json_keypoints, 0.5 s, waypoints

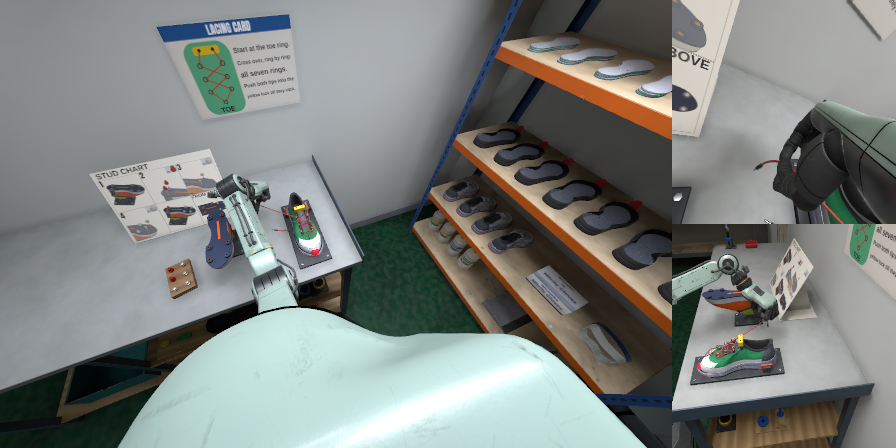R 792 -51 100, 0 0 -100, 81 -59 0, 0, tips 22 47 129, 25 62 131, 8 54 76, -13 51 68. Base. Camera 94 -35 822, 51 -28 -81, -48 -88 0
{"arm": {"points": [791.6, -51.0, 219.6, 783.6, -45.3, 99.6, 799.7, -57.1, 99.6], "thumb": [22.1, 47.2, 128.9], "index": [25.2, 62.0, 131.0], "middle": [8.1, 53.8, 75.8], "ring": [-13.4, 51.3, 67.6]}, "base": [0.0, 0.0, 0.000]}

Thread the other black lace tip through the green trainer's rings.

{"arm": {"points": [793.6, -49.5, 180.8, 785.2, -43.9, 60.8, 801.6, -55.3, 60.8], "thumb": [23.3, 54.9, 124.7], "index": [26.8, 53.1, 125.1], "middle": [8.0, 53.1, 76.4], "ring": [-13.4, 50.9, 67.9]}}
